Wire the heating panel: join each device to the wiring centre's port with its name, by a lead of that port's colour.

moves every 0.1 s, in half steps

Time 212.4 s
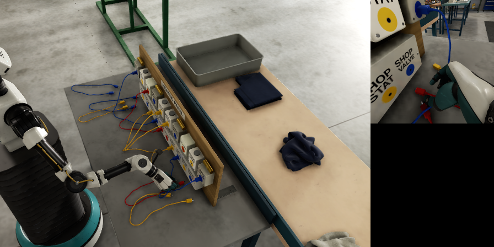C546 R505865499554577534554500416015t515526624i515568626m506543574r490541566l479540559e388832476

hold
hold
R510502506500502500500
R521512513500504500500
R528524519500504500500
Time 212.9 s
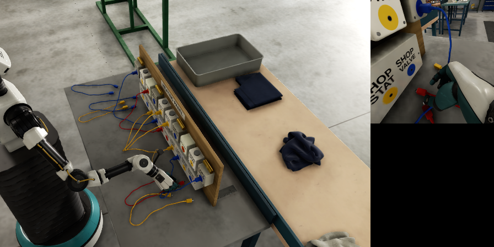C546 R507866500555577534553500415015t515526624i515568626m506543574r490541566l479540559e390834481

R527530520500504500500
R517524514
R507516508
Rl500499501
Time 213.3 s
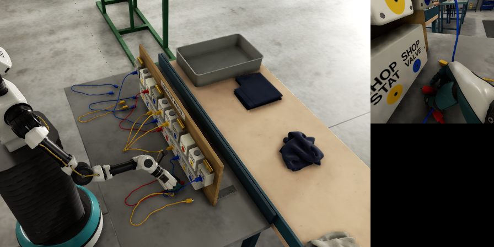C546 R511871503555577533551500414015t515526624i515568626m506543574r490541566l479540559e392835490

hold
hold
Rt500505500i500494500
hold
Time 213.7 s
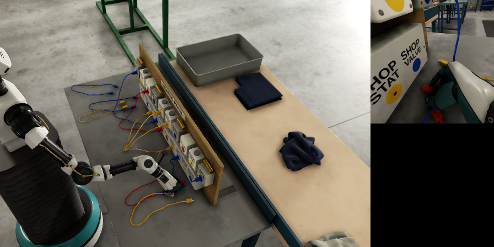C546 R511872503555577533551500414011t515528624i515565626m506543574r490541566l479539560e392835490

Rt500505500i500493500
Rt500504500i501493500
Rt500504500i501493500
Rt500502500
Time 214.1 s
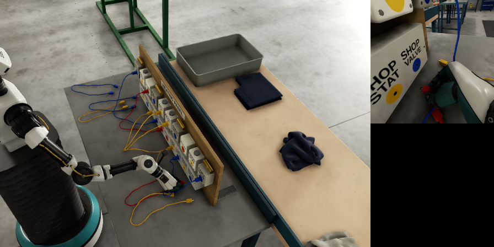C546 R511872503555577533551500414005t515532625i516559627m506543574r490541566l479539560e392835490

Rt501510497i502489496m500500499r500500499l500501499
Rt502519494i504480492m500500497r500500497l501500497
Rt503526490i505474488l501500497
Ri503475489m500500497r500500497l501500497
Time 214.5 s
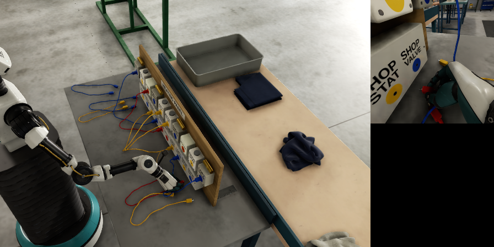C546 R511872503555577533551500414002t515533624i517557626m506543572r490540564l479539557e392835490

Rm500500497r500500497l501500497
Rm500500497r500500497
Rt503524491m500500497r500500497l500500498
Rm500500497r500500497l500500498
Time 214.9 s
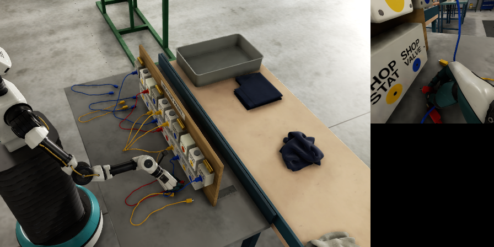C546 R511872503555577533551500414002t515533624i517557626m506544568r490540560l479539554e392835490

hold
Rm500500497r500501497l500501498
R497494499
R494480501
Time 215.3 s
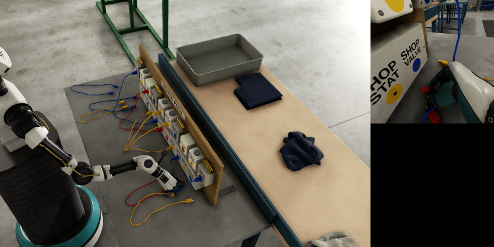C546 R511871502555577533551500414002t514533624i517557626m506544565r490541557l479540552e392835490

R491462500m500501498r499501499l500501499
R486440503500502500500
R483426507
R480418513r500501499l500501499
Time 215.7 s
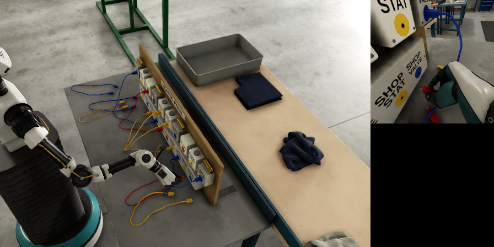C546 R508860503555577532550500414003t514533624i517557626m506545563r490542557l478541551e392834485

R479416516
R478418519500502500500
R478418521
R476420527500502500500
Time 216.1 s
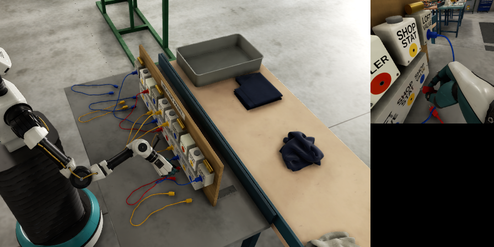C546 R504845507556577532549500413003t514533624i517557626m506545563r490543556l478542551e393830481

R474422528500504500500
R473424531500506500500
R474428535500508500500
R482438537500510500500
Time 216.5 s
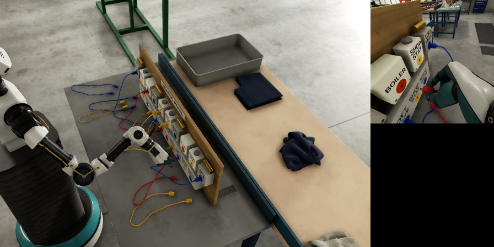C546 R500831513557577529545500411003t514533624i517557626m506545563r490543556l478542551e396829485

R493450538500514500500
R507472530500514500500
R515488524500512500500
R511500512
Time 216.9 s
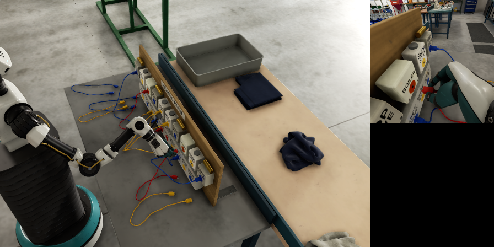C546 R502826519559577524537500407003t513533624i517557626m506545563r490543556l478542551e400830499

hold
R497496499
hold
hold
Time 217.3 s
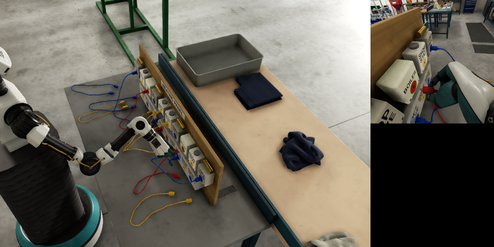C546 R502827519560577524537500407003t513533624i517557626m506545563r490543556l478542551e400830501

hold
hold
hold
hold
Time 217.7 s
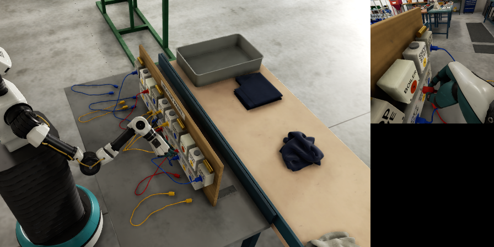C546 R502827519560577524537500407003t513533624i517557626m506545563r490543556l478542551e400830501

hold
hold
hold
hold
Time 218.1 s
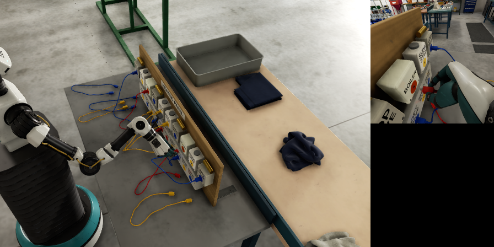C546 R502827519560577524537500407003t513533624i517557626m506545563r490543556l478542551e400830501

hold
hold
hold
hold
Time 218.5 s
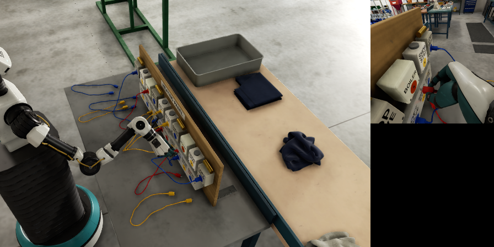C546 R502827519560577524537500407003t513533624i517557626m506545563r490543556l478542551e400830501

hold
hold
hold
hold
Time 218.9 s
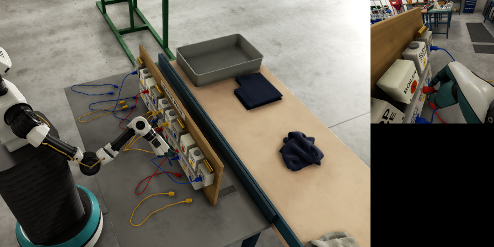C546 R502827519560577524537500407003t513533624i517557626m506545563r490543556l478542551e400830501

hold
hold
hold
hold
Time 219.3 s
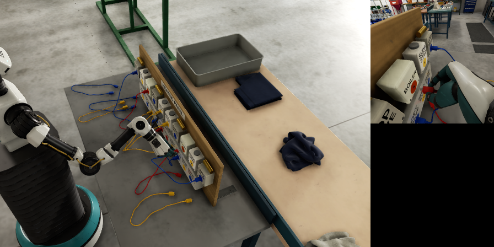C546 R502827519560577524537500407003t513533624i517557626m506545563r490543556l478542551e400830501

hold
hold
hold
hold
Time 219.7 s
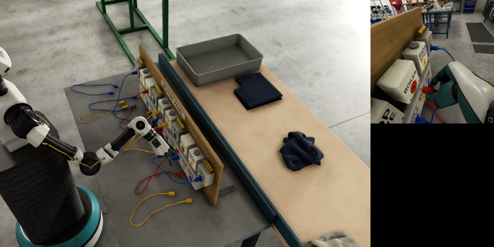C546 R502827519560577524537500407003t513533624i517557626m506545563r490543556l478542551e400830501

hold
hold
hold
R501494502500506500500
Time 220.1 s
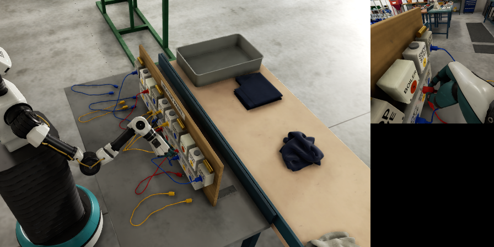C546 R502827519560577524537500407003t513533624i517557626m506545563r490543556l478542551e400830501

R505494504499512498500
R507494508499516498500
R507496508499516498500
R507494508
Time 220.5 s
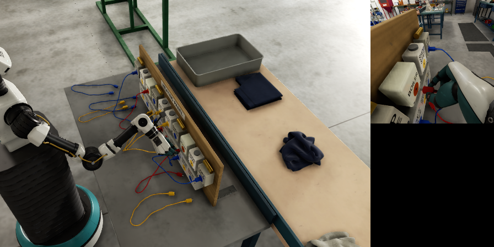C546 R504826520562576518527500404003t513533624i517557626m506545563r490543556l478542551e401829508

R508494507502506499500
R507496505
R507496505500502500500
R506498506499504498500
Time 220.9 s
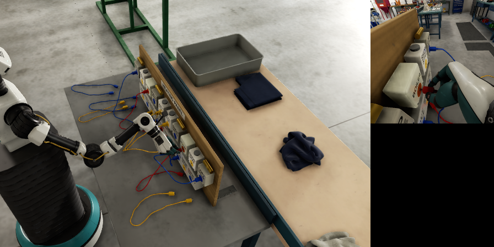C546 R506826521563576517526500403003t513533624i517557626m506545563r490543556l478542551e402828511

R505496509499508498500
hold
hold
hold
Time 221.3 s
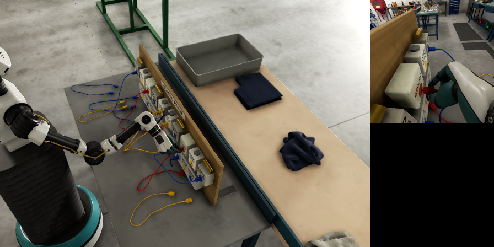C546 R507826521564576514522500402002t512534624i517557626m506545563r490543556l478542551e403827514

hold
hold
hold
hold
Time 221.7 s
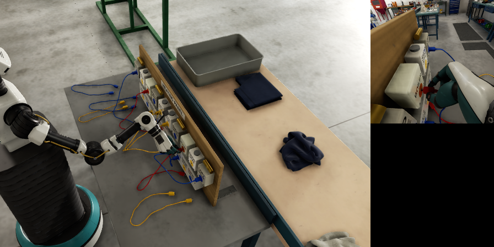C546 R507826521564576514522500402002t512534624i517557626m506545563r490543556l478542551e403827514

hold
hold
hold
R502498508500504500500
R508498514500510500500t507533485i506466482
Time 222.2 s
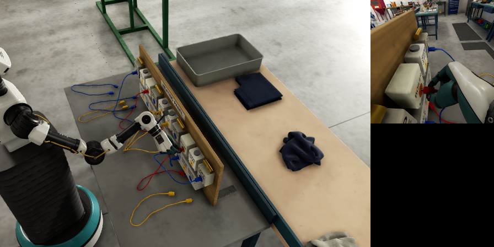C546 R507826521564576513520499402002t512534624i516557626m506545563r490543556l478542551e403827515

R512498518500512500500t508535484i507464480
R515498519500510500500
R517500518t509534484
R516502516502502499500i508463479
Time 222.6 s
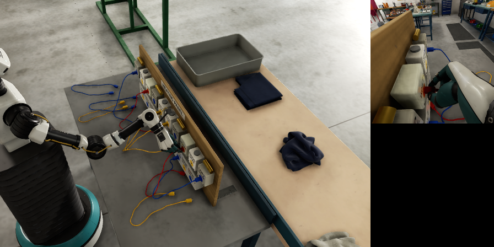C546 R509826522564576508514499401000t509537623i516559626m506545563r490543556l478542551e405823521

R513502516
hold
hold
hold
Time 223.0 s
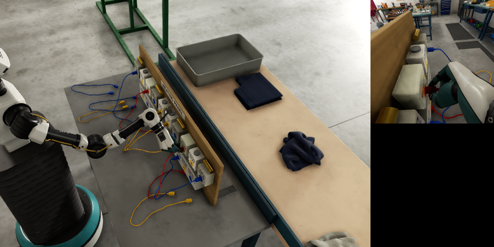C546 R509826523565576508513499401000t507538622i515560627m506545563r490543556l478542551e405823522

hold
hold
hold
hold
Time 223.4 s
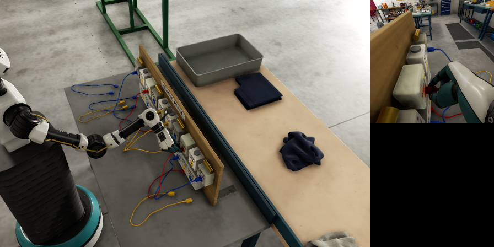C546 R509826523565576508513499401000t507538622i515560627m506545563r490543556l478542551e405823522

hold
hold
hold
hold
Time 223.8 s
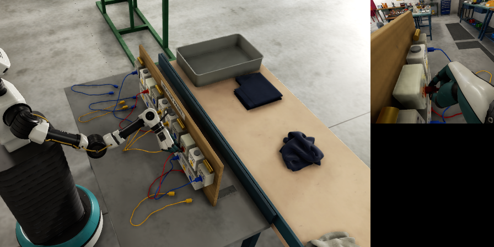C546 R509826523565576508513499401000t507538622i515560627m506545563r490543556l478542551e405823522

hold
hold
Rt513530486
R507502512t508519493i504475490
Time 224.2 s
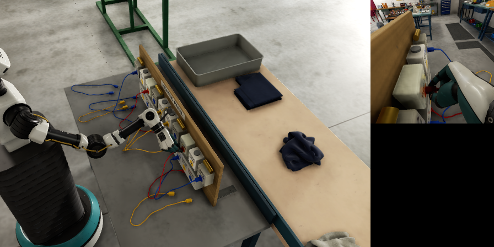C546 R509826523565576508513499401000t507538622i516560627m506545563r490543556l478542551e405823522

R503498505t502503499i501495499
R500496500t500498500i499502500
R497496495500496500500t500495500i496503499
R496496493500494500500t502492501i498507499m500500502r500499502l500499501
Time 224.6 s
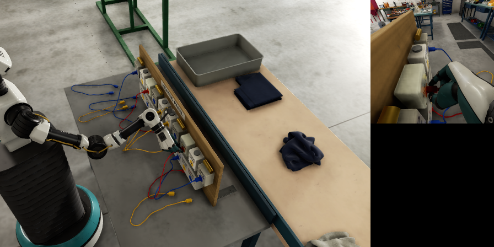C546 R510826523565576510515500401004t507535622i516563627m506545563r490543556l478542551e405823521

R493496492500492500500t506487501i499509498m500499505r500497503l501497503
R492494493500490500500t506492502i499506499m500499504r500498506l500499504
R486492492500486500500t505496501i500501499m500499507r500499504l500499503
R480490488500486500500t503500501i500498500r500500503l501500505
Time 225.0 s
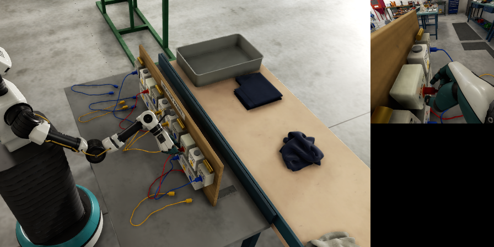C546 R508825521564576515523500403016t513525624i515570625m506543570r490540561l478539555e404825516

R471486484500486500500m500500505r500500502
R458482482500484500500r500500502l501500504
R442478477500480500500t501500500m500500502r500500502l500500502
R428480485499476503500r500500502
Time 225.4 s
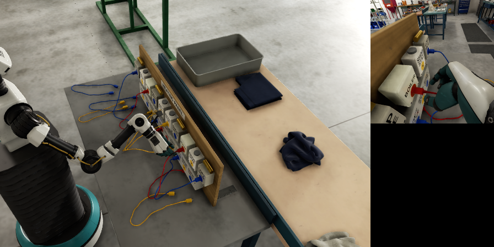C546 R499823518562576522534500406015t515526624i515568625m506543574r490540564l479539559e401829503

R418492513499478503500r500500502
R421514539499484503500
R432544551500490500500r500500501
R452570542
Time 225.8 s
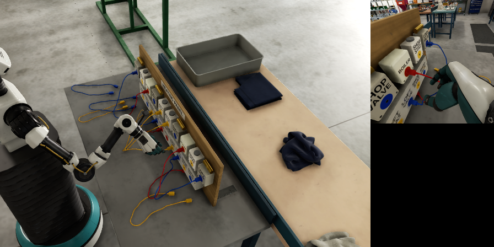C546 R485828524558576528543499410015t515526624i515568625m506543574r490540566l479539559e393836495

R471590523500498500500
R484598504
R487600493
R489602492
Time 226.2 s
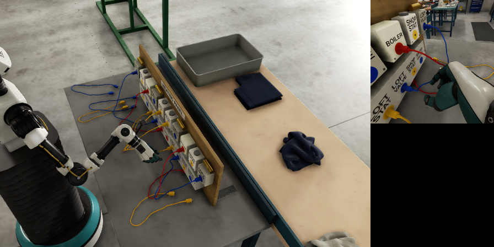C546 R482848525558577528544499410015t515526624i515568625m506543574r490540566l479539559e383843494

R495600487
R504590482
R513572477
R519552476
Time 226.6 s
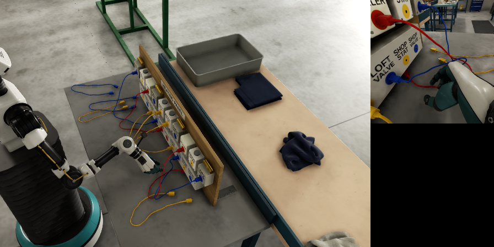C546 R483865522558576528544499410015t515526624i515568625m506543574r490540566l479539559e377846491

R515532478
R510520485
hold
hold
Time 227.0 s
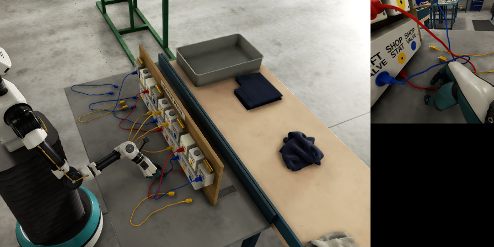C546 R486869519558576528544500410015t515526624i515568625m506543574r490540566l479539559e377846490

R498494501
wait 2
R513500502501500497500
R530504504503500494500
R546506509506500490500
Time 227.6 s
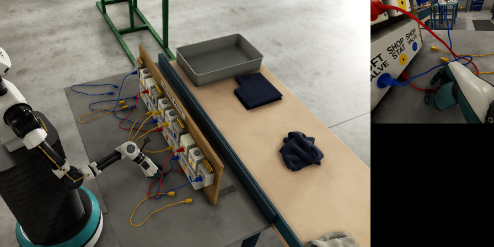C546 R488869519560575529544500410015t515526624i515568625m506543574r490540566l479539559e378846491

R551508510506500490500
R556504510504500491500
R555502509504500491500
R555500509
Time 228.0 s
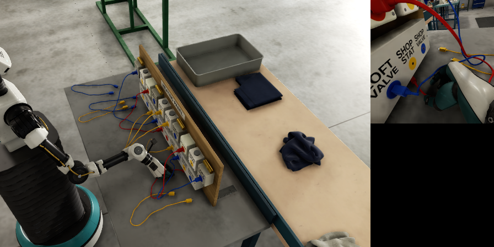C546 R500871521564570531544500410015t515526624i515568625m506543574r490540566l479539559e384844498

R553502509502500495500
R540500510
R524500510
R510498506502500499500i500499500
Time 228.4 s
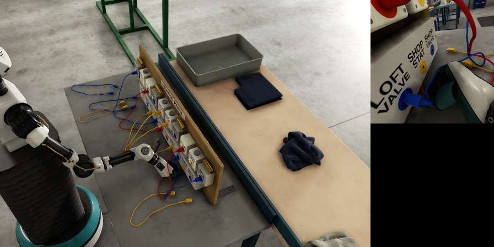C546 R508872523566569532544500410015t515526624i515568625m506543574r490540566l479539559e389840505

hold
hold
Rt501503500i500496500
Rt500505500i500495500
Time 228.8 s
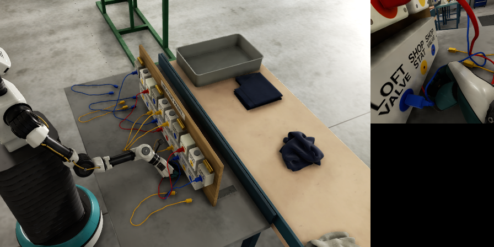C546 R509872523566568533544500410014t515526624i515567625m506543574r490540566l479539559e390840505

Ri500495500
Rt500505500i500495500
Rt500505500
Rt500503499i500497499
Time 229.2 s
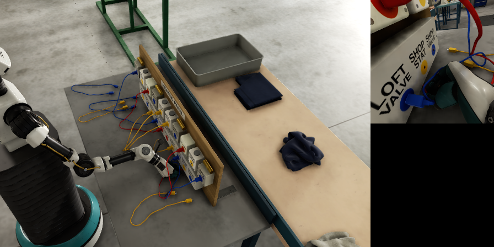C546 R509872523566568533544500410007t515530625i515561626m506543574r490540566l479539559e390840505

Rt501508498i501492498m500501499r500500499l500500499
Rt501512496i502488496m500500497r500500497l501500497
Rt501512497i502489497m500500497
Rm500500497r500500497l501501497
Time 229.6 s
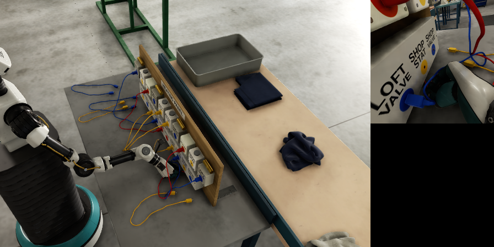C546 R509872523566568532544500410000t515540622i517551623m506543571r490540563l479539557e390840506

Rm500500497r500500497l501500498
Rt501505498i501495498m500500497l500500498
Rt501506498m500500497r500500497l500500498
Rm500500497l500500498
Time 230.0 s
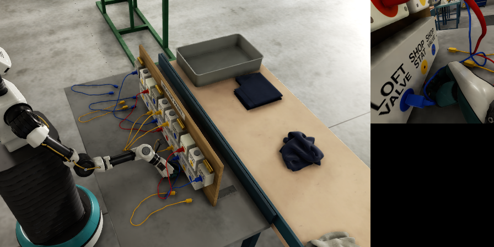C546 R509872523566568532544500410000t515540622i517551623m507544568r490540560l479540554e390840506

Rm500500497r500501497l500501498
Rm500500497l500501498
hold
Rm500501498r500501499l500501499
R496496500l500501499
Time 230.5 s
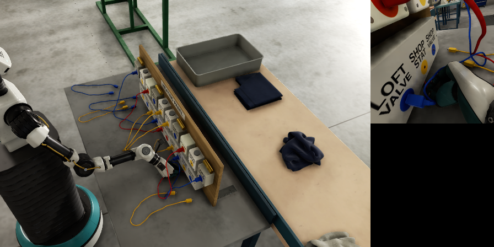C546 R509872523566568532544500410000t515540622i517551623m507544564r490541557l478541552e390840506

R491496500m500501499r500501499
R482496496499500503500r499501499
R465498490496498505500r499501499
R450498484495496507500r500501499
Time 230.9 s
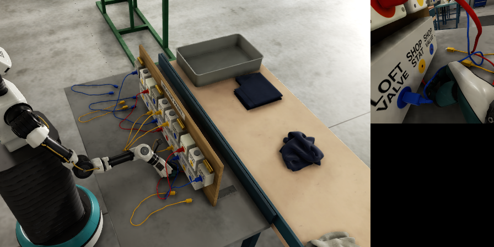C546 R506872522565569532544500410000t515540622i517551623m507545563r490542556l478542551e388842503

R443496483496494509500
R442496486496494509500t500496502i499505502m500499505r500499505l501499504
R442496491495492507500t500498502i499502502m500499511r500498510l501497509
R441496496497490506500t500499502
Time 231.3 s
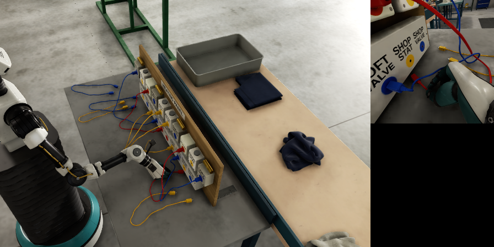C546 R495872520560573532548500412000t516539623i517554625m507544568r490541561l479540555e381844493

R442496498497490506500t499502501i500498501
R441496501498490505500t499503501i501496500
R447498504497490504500t499504500i501495499
R468498504t499505500i501494498
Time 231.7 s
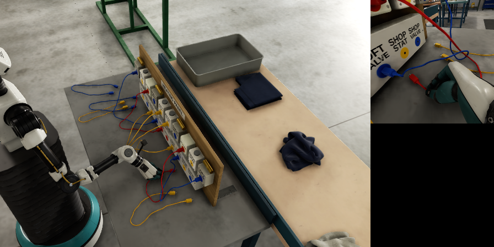C546 R484872520555576535554500416000t517541625i517553626m507544574r490541566l479539560e374845484

R488498502t498506499
Rt498506499
Rt498504498
R498498501t499509496i501490496m500500498r500500498l500501498
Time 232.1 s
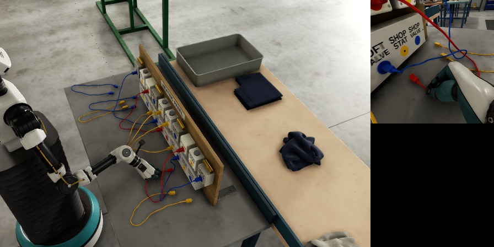C546 R482872520554576536555500416000t517542625i517553626m507544574r490541566l479539560e373845483

Rt500514494i502485494m500500497r500500497l501500497
Ri502485494m500500497r500500497l501500497
Rt500512496i502487496m500500497r500500497l501500497
Rt499508497i501491497m500500497r500500497
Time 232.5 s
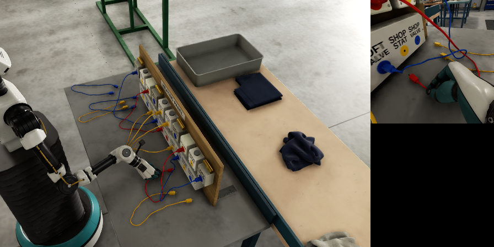C546 R482872520554576535555500416000t516543624i516552626m507544570r490540562l479539556e373845483

R494496501t499506498i501493498m500500497r500500497l500500498
R486498503500498500500m500500497l500501498
R475498505500494500500t499507498m500500497r500501498
R466498505500492500500i501491497
